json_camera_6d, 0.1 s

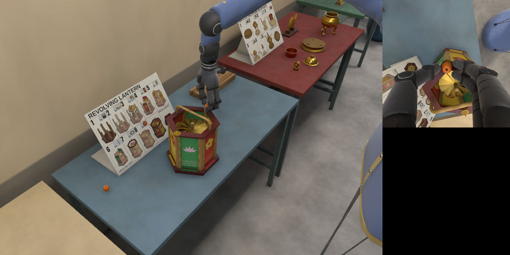R 67 -101 1393, 0 76 65, 47 58 -67, 27, tips 0 -25 177, 15 25 178, -15 24 178. Base. Camera 1078, 0 -76 -65
{"arm": {"position": [0.067, -0.101, 1.393], "rotation": [0.881, -0.307, 0.359, 0.472, 0.578, -0.665], "gripper": 0.027, "thumb": [0.000, -0.025, 0.177], "index": [0.015, 0.025, 0.178], "middle": [-0.015, 0.024, 0.178]}, "base": [0.000, 0.000, 0.000]}

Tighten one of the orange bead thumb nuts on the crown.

{"arm": {"position": [0.066, -0.101, 1.393], "rotation": [0.620, -0.509, 0.597, 0.784, 0.406, -0.469], "gripper": 0.027, "thumb": [0.000, -0.025, 0.177], "index": [0.015, 0.025, 0.178], "middle": [-0.015, 0.024, 0.178]}, "base": [0.000, 0.000, 0.000]}
